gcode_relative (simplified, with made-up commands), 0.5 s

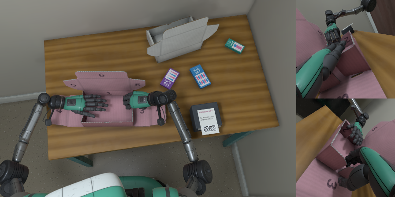R 508 -104 840, 12 19 -97, 5 98 20, 36, tips 14 20 124, 21 72 125, 6 71 126, -12 90 122, -27 98 106. L 497 107 806, -12 -47 -88, -3 88 -47, 30, tips 57 -103 75, 27 -143 97, 5 -153 102, -18 -145 97, -40 -123 85. Base. Camera 127 -153 2111, 31 -1 -95, -5 -100 0

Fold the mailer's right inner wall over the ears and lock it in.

T1 G91 G1 X-14.1 Y27.5 Z5.4 A0.1 B2.3 C0.0 S37.2
T1 M100 (middle) -1.0 -0.1 -0.2
T1 M100 (ring) 0.0 -7.2 -0.1
T1 M100 (little) -0.6 -3.4 1.7
T2 G91 G1 X0.0 Y0.0 Z0.0 A0.0 B0.0 C0.0 S30.7
